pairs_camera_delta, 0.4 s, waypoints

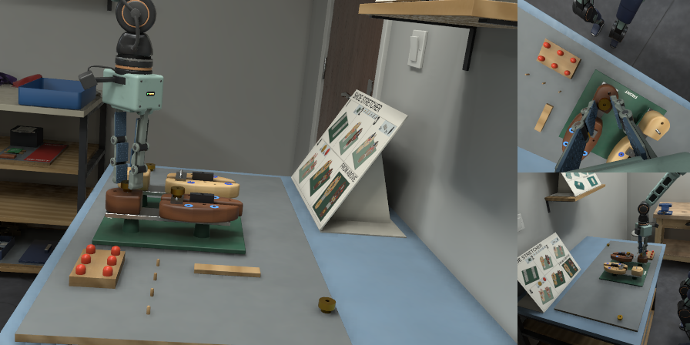R -235 2 1084, -10 96 24, -76 -24 61, 32. Base. Camera 1229, 10 -96 -25

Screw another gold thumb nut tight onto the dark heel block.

position x=+0 y=+0 z=-1 rotation rx=+5.7 ry=-53.2 rz=-13.5 | base forward=+0 left=+0 turn_left=+0.0
